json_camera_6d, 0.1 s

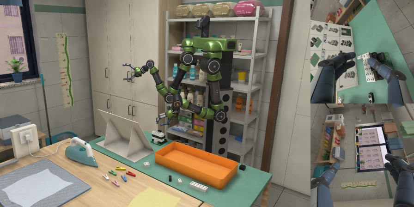R -267 -275 2204, -100 0 0, 0 -96 -29, 106, tips 0 -63 146, 12 61 147, -12 61 147. L 34 148 1896, -75 58 33, 65 52 56, 28, tips 0 21 143, 12 -23 145, -12 -24 145. Base. Camera 840, 0 -96 -29
{"right": {"position": [-0.267, -0.275, 2.204], "rotation": [0.004, 0.290, -0.957, 0.001, -0.957, -0.290], "gripper": 0.106, "thumb": [0.000, -0.063, 0.146], "index": [0.012, 0.061, 0.147], "middle": [-0.012, 0.061, 0.147]}, "left": {"position": [0.034, 0.148, 1.896], "rotation": [-0.156, -0.629, 0.761, 0.648, 0.517, 0.560], "gripper": 0.028, "thumb": [0.000, 0.021, 0.143], "index": [0.012, -0.023, 0.145], "middle": [-0.012, -0.024, 0.145]}, "base": [0.000, 0.000, 0.000]}

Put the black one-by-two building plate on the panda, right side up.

{"right": {"position": [-0.267, -0.274, 2.204], "rotation": [0.004, 0.291, -0.957, 0.001, -0.957, -0.291], "gripper": 0.106, "thumb": [0.000, -0.063, 0.146], "index": [0.012, 0.061, 0.147], "middle": [-0.012, 0.061, 0.147]}, "left": {"position": [0.035, 0.149, 1.894], "rotation": [-0.489, -0.783, 0.385, 0.521, 0.092, 0.848], "gripper": 0.041, "thumb": [0.000, 0.030, 0.145], "index": [0.012, -0.028, 0.146], "middle": [-0.012, -0.028, 0.146]}, "base": [0.000, 0.000, 0.000]}
